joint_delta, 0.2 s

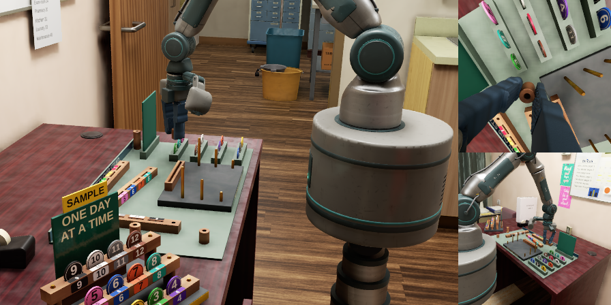R joints -1 40 111 0 29 -56, 545 11 100, 1 0 -100, -84 54 -1, 21. Torso joints 194. Base. Camera -34 1436 616, 27 -90 -35, -95 -30 3

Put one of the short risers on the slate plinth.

R492428586504492535479 B500500500
